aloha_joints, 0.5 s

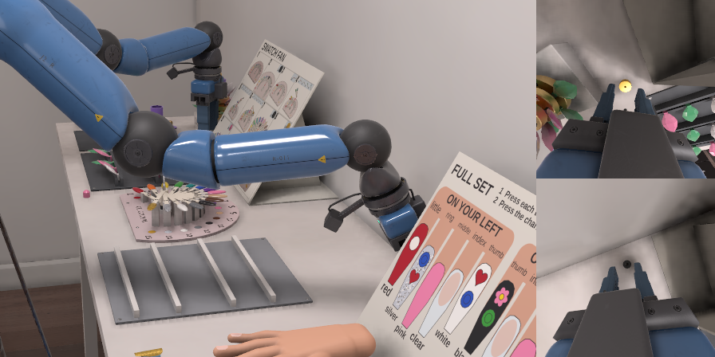R joints 21 39 59 5 -74 -11, 712 -443 48, 42 -7 -91, -18 -98 0, 31. L joints 32 44 52 0 -96 -67, 592 529 38, 0 0 -100, -58 -81 0, 38. Torso joints 638. Base. Camera 148 -1572 594, 26 92 -31, 96 -27 1
[0.551, 0.774, 0.907, 0.003, -1.681, -1.175, 0.40, 0.373, 0.687, 1.034, 0.086, -1.292, -0.198, 0.33, 0.638, 0.000, 0.000, 0.000]

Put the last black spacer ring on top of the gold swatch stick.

[0.553, 0.779, 0.812, 0.002, -1.592, -1.177, 0.00, 0.373, 0.769, 0.775, 0.097, -1.117, -0.225, 0.00, 0.638, 0.000, 0.000, 0.000]
